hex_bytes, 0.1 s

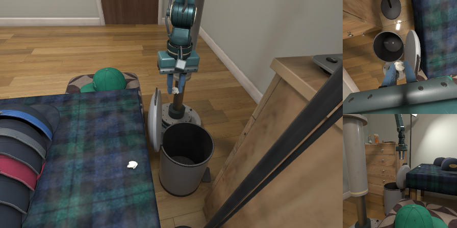R 37 349 458, 0 100 0, -97 0 -23, 23. Camera 1009, 5 71 70, 100 -7 0

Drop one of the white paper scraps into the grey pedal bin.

7FB7569077ED802848D5B
